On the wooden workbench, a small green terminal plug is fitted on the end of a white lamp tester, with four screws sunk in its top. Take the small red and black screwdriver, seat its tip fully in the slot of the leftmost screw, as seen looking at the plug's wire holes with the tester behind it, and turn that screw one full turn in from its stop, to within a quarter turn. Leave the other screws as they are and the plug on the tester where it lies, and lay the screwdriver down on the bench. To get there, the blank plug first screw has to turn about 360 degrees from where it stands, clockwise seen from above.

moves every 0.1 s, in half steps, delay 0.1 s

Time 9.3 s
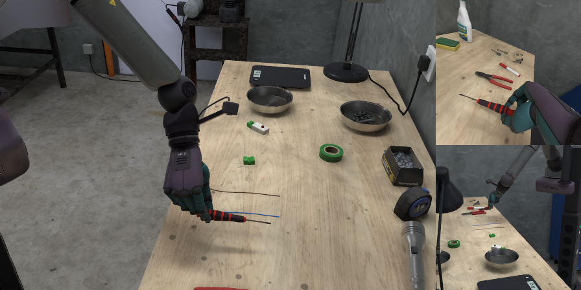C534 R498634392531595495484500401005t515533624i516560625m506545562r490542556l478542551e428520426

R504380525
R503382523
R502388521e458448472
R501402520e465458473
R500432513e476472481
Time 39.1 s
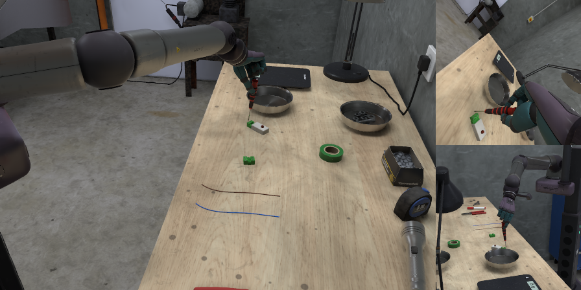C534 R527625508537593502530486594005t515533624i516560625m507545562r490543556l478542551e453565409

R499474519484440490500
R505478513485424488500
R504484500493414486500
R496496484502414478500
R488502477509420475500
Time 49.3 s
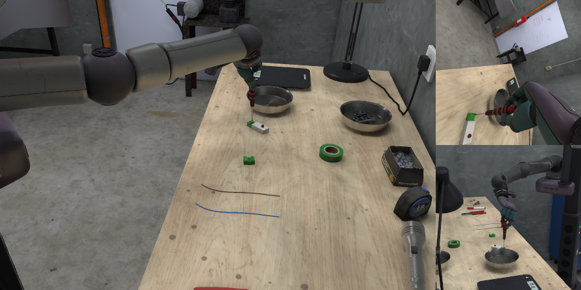C534 R527624509538590521473489596004t514534624i517560626m507545562r490543556l478542551e452575414

R495508503498542514500
R496508502499542516500
R497508504500542518500
R499508503501542520500
R500508504502542521500
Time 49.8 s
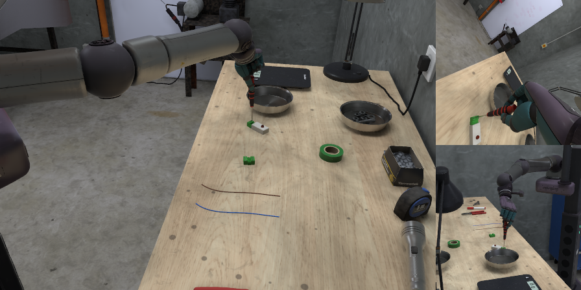C534 R526624510533594510501489599004t515534624i517561626m507545562r490543556l478542551e452571412

R499508503504540521500
R501508502504540521500
R503508501506540520500
R503508501508542519500
R501508502508542519500
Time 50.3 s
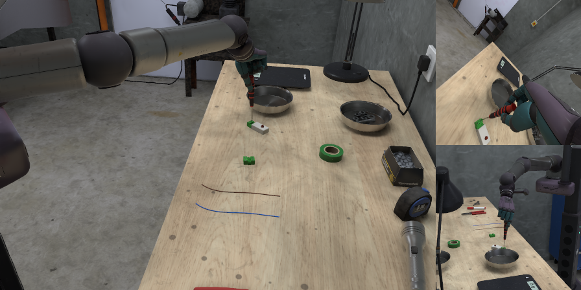C534 R526624511523597505528489595004t515534624i517561626m507545562r490543556l478542551e451567415

R500508500509540518500
R502508499509540518500
R502508499511540517500
R502508499513540516500
R500508500515540515500
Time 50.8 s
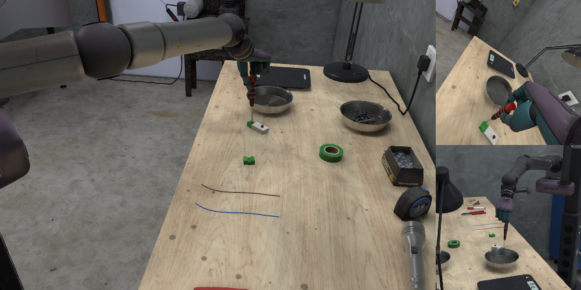C534 R527624511513599506554488583004t516534624i517561626m507545562r490543556l478542551e450565417

R500508500515540515500
R499508498515540515500
R499508498516540514500
R499508498515538512500
R499508498515534510500
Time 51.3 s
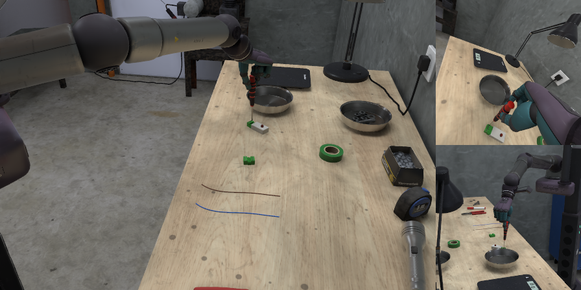C534 R527624512506599513575487565004t518534624i517561626m507545562r490543556l478542551e450561417

R499508498511524508500
hold
hold
hold
hold
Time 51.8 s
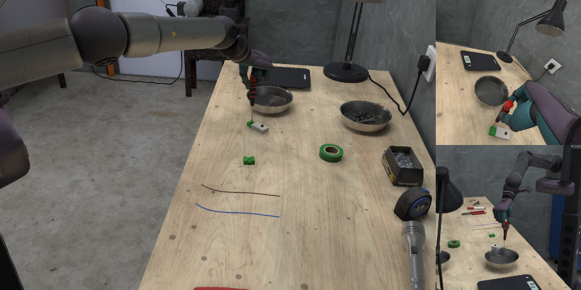C534 R528625512503598519584487552004t519534624i517561626m507545562r490543556l478542551e449559418

hold
R496506497500502500500
R496508497504510503500
R498508496509518504500t502520493
R498508496513528507500
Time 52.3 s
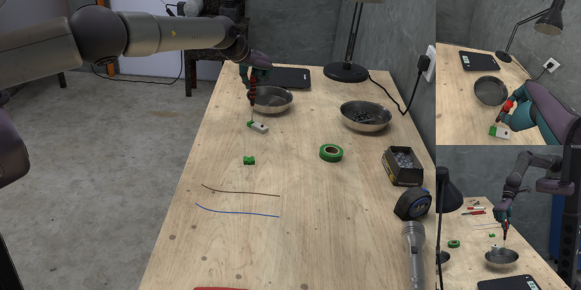C534 R528625512503598520586487550004t519534624i517561626m507545562r490543556l478542551e449558418

R498510496517532507500
R500510496525530509500
R499510494531526511500
R500508491531528508500
R498508492529532508500t501519493i502478491
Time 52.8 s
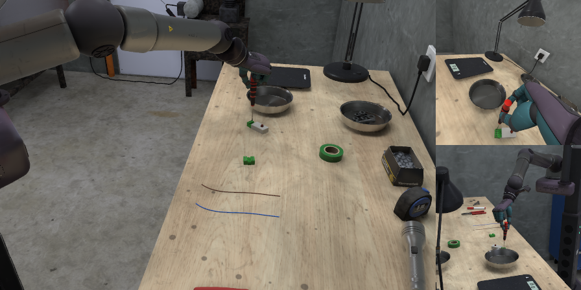C534 R528625512503594533594486531004t519534624i517561626m507545562r490543556l478542551e449554418

R495508496525538505500
R495508498522540504500
R496508497522542502500
R495508496521542501500t500520493i504479492
R495508496516542501500
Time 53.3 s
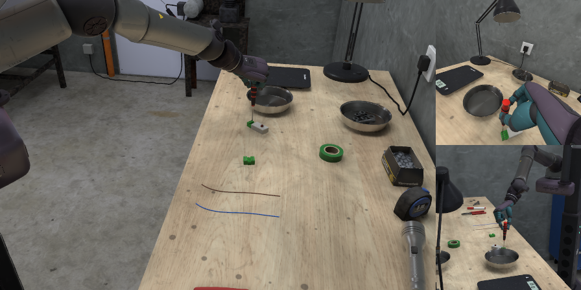C534 R529625512510588546599486505004t519533625i515560626m507545562r490543556l478542551e445547422

R496508497511544499500
R496506497506546499500t498520493
R496506497504548498500
R495506496501546497500
R495506494497546499500
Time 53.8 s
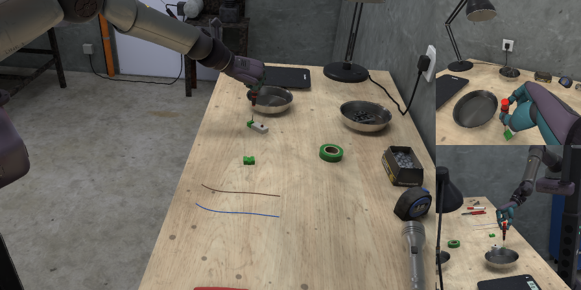C534 R529625512525585547596486476004t519534624i518561626m507545562r490543556l478542551e438545432

R495506494492544502500
R493508495487544505500
R493508495484544508500
R490510494484544508500
R487510493489544508500
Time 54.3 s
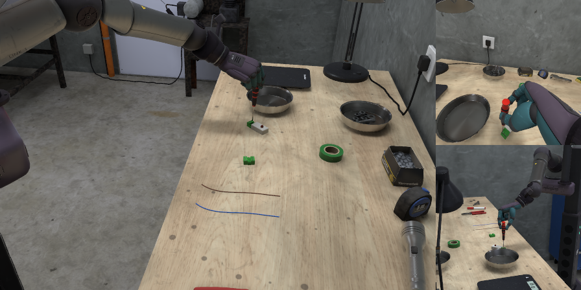C534 R529625511535588533585485450004t519534624i518561626m507545562r490543556l478542551e434551440

R483512489493544504500
R479512486501542497500
R476514485507538492500
R477514487511534490500
R480514488509528491500
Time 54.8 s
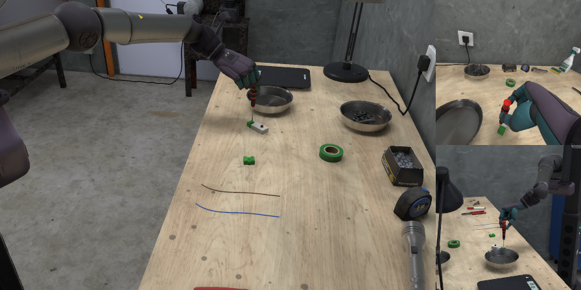C534 R527625509543588522569484429004t519534624i518561626m507545562r490543556l478542551e430564448

R485512488508522494500
R488512490505516497500
R491512491504510498500
R495510494t498519493i502478491
hold
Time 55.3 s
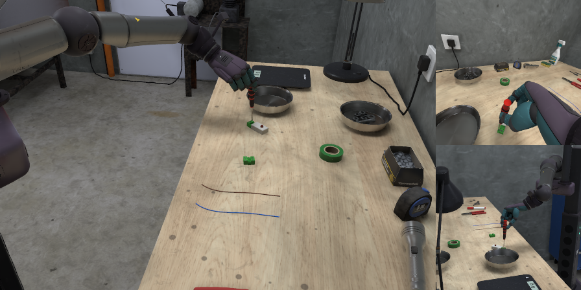C534 R525625508549585520559485421004t519534624i518561626m507545562r490543556l478542551e428567450

hold
hold
hold
R497502495
R497504495
R497506495
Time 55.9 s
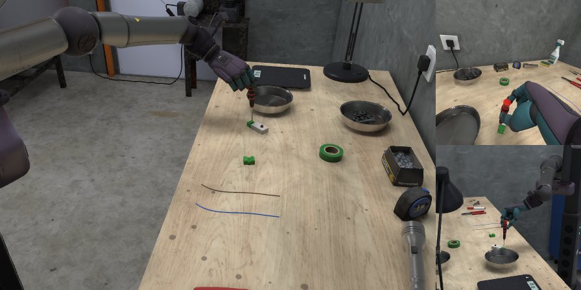C534 R525625508549585520558485420004t519534624i519561626m507545562r490543556l478542551e428567450

hold
hold
Rt497514495i499482493
Rt497511497i498485495
Rt498508498i499488496
Rt499507498i501490497m500500501
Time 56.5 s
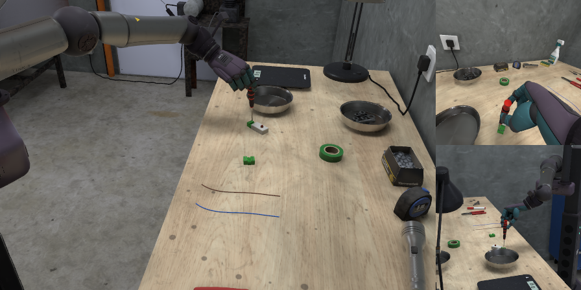C534 R525625508549585520558485420005t517533624i516561626m507545562r490543556l478542551e428567450

Rt498506498i501492497r500500501
Rt498505499i501492498m500500503r500499502l500499501
Ri501493498l500499502
Rt498505499m500499503r500499502
Rt498504499i501494498m500499503r500499502l501499502
Rr500499502l501499502
R495506496t498506498i501493498m500500503r500499502l501499502
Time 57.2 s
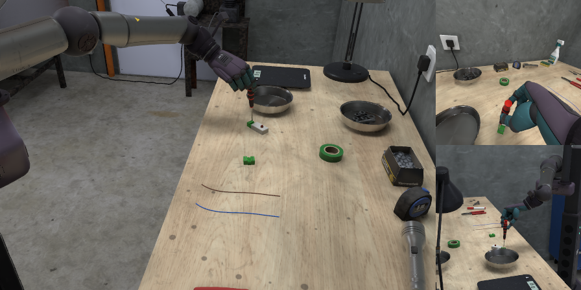C534 R525625508549585520558485420005t516532625i516561626m507544566r490542559l478541553e428567450

R495498494t499512497i502488497m500500501r500500501
R495490494500498500500t500518494i503482494m500501499r499501499l500501499
R496486493498490501500t500518494i503481493m500500497r500501498l500501498
R500486496496478502500r500501497
R504484495493458504500m500500497l500501498
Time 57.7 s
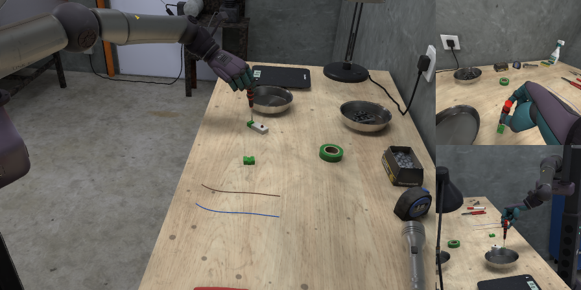C534 R525625508549585520560485421005t515533624i516560626m507544567r490542559l478541554e428564450

R510484497489440510500r500501498l500501498
R514484502487424514500
R515486503486416516500m500501499r499501498
R513490507490410515500
R505492506492408511500
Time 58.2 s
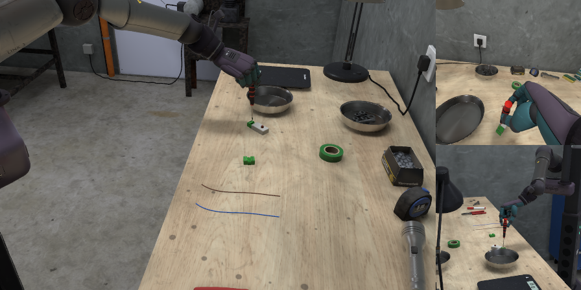C534 R527623508534589530585485450005t515533624i516560626m507544564r490543557l478542551e433548441

R501494506495406507500e560484399
R496496505499406503500
R493500504503410501500
R492502502504414498500
R492504502504418495500
